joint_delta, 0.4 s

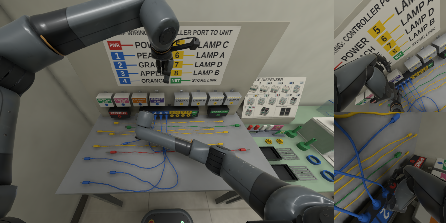R joints 45 6 -61 76 4 -60 -31, 638 114 67, 76 -35 -55, 15 91 -38, 12, tips 16 26 108, 25 64 109, 6 44 66, -13 42 59. L joints 103 50 -69 90 -103 86 -117, 565 -12 385, 0 0 -100, -100 0 0, 15, tips 17 -24 108, 26 -68 109, 6 -44 75, -13 -41 67. Torso joints 698. Base. Camera 133 -2 616, 71 -2 -70, -3 -100 0

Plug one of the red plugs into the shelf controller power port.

R473546483671471373561504t501497500i500504500m500500508r500498507 L501499500499500501500501t499500500i500500500m500500499r500500500 B500500500
